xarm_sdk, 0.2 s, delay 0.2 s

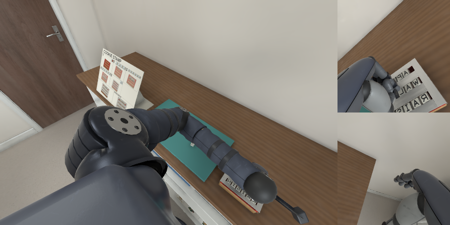R 486 -199 471, 0 0 -100, 100 0 0, 96, tips 15 -12 123, 21 106 124, 4 106 125, -13 107 122, -28 104 102. L 448 50 67, 0 0 -100, -97 -25 0, 0, tips 22 -44 81, 17 -47 124, 6 -43 75, -10 -40 67, -22 -39 61. Base. Head 59 47. Camera 92 68 652, 35 58 -73, 85 -52 0
right.set_servo_cartesian([485.8, -199.2, 470.6, -180.0, 0.0, 89.9])
right.set_gripper_position(850)
right.move_thumb(14.9, -12.1, 123.1)
right.move_index(21.1, 105.7, 124.2)
right.move_middle(3.9, 106.3, 125.3)
right.move_ring(-12.5, 106.7, 121.6)
right.move_little(-28.1, 104.4, 102.2)
left.set_servo_cartesian([447.8, 50.3, 66.8, -179.9, 0.2, -75.4])
left.set_gripper_position(0)
left.move_thumb(22.1, -44.5, 80.7)
left.move_index(17.4, -47.2, 124.3)
left.move_middle(6.0, -43.4, 74.6)
left.move_ring(-9.9, -39.6, 67.5)
left.move_little(-22.1, -38.7, 61.1)
base.move(0.0, 0.0, 0.0)
head.move(58.7, 47.1)

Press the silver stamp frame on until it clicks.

right.set_servo_cartesian([485.8, -199.0, 470.6, -180.0, 0.0, 89.9])
left.set_servo_cartesian([456.1, 66.3, 54.9, -179.9, 0.2, -75.4])
left.move_thumb(20.7, -44.4, 80.3)
left.move_index(16.9, -48.5, 125.4)
left.move_middle(5.9, -43.3, 74.4)
left.move_ring(-9.9, -40.1, 66.0)
left.move_little(-21.7, -39.2, 59.5)
